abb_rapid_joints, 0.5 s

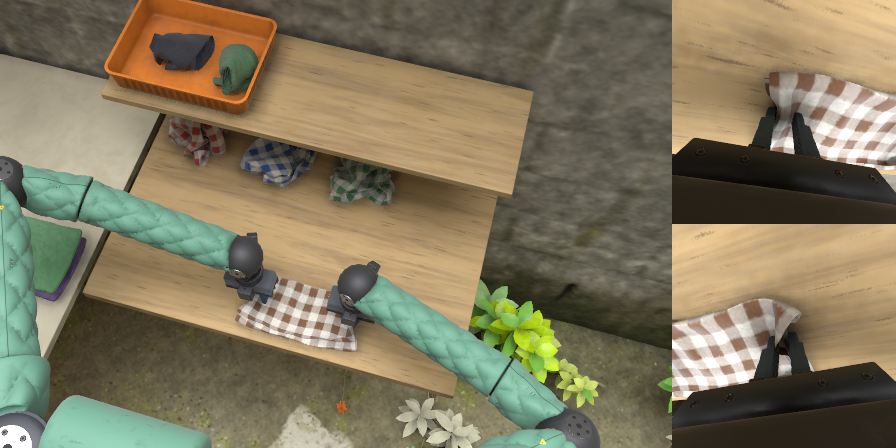R joints 64 53 -80 124 71 -85 69, 604 -179 14, 0 7 -100, 1 -100 -7, 15. L joints 91 36 -112 121 79 -67 88, 598 45 14, 0 -7 -100, 1 -100 7, 25. Torso joints 648. Base. Camera -19 -317 1705, 45 12 -89, 28 -96 1
T_ROB_R: MoveAbsJ [63.9,52.6,-80.5,124.0,71.3,-85.5,69.5], vmax, fine, tool0;
T_ROB_R: g_MoveTo 15.3;
T_ROB_L: MoveAbsJ [91.1,35.6,-112.0,121.2,79.1,-67.1,87.7], vmax, fine, tool0;
T_ROB_L: g_MoveTo 24.6;
Set_torso [648.3];
Set_base [0.0,0.0,0.0];

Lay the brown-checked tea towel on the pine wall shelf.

T_ROB_R: MoveAbsJ [63.6,51.4,-80.5,123.8,71.0,-85.6,70.8], vmax, fine, tool0;
T_ROB_R: g_MoveTo 3.6;
T_ROB_L: MoveAbsJ [90.7,34.2,-111.7,120.6,79.1,-67.3,88.5], vmax, fine, tool0;
T_ROB_L: g_MoveTo 4.7;
